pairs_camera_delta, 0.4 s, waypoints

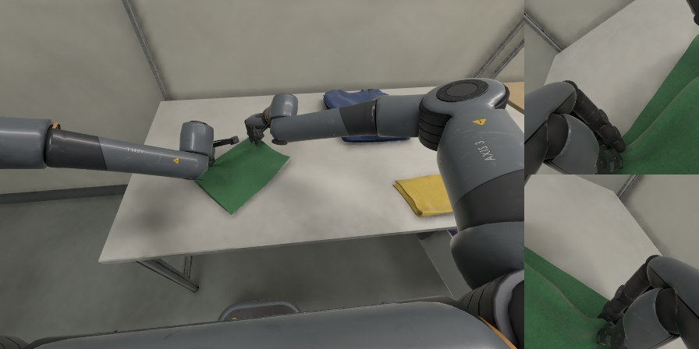R -28 -129 740, -4 57 82, -65 -64 41, 0, tips 17 35 124, 24 52 125, 6 52 126, -13 48 121. L -177 -48 676, 1 61 79, 40 73 -56, 0, tips 13 -37 123, 24 -50 124, 6 -52 126, -13 -47 121. Base. Head -5 52. Camera 1366, 0 -62 -79

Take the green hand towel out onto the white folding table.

R: position x=-1 y=-1 z=+1 rotation rx=+3.0 ry=-2.7 rz=+1.7 grip=-1 thumb thumb_x=+7 thumb_y=+42 thumb_z=-23 index index_x=-2 index_y=-28 index_z=-14 middle middle_x=+0 middle_y=-16 middle_z=-9 ring ring_x=-1 ring_y=+1 ring_z=+0 | L: position x=-2 y=+0 z=+2 rotation rx=+3.3 ry=-1.2 rz=+0.9 thumb thumb_x=+10 thumb_y=-39 thumb_z=-22 index index_x=-2 index_y=+22 index_z=-13 middle middle_x=+0 middle_y=+17 middle_z=-10 ring ring_x=-1 ring_y=-1 ring_z=+0 | base forward=+0 left=+0 turn_left=+0.0
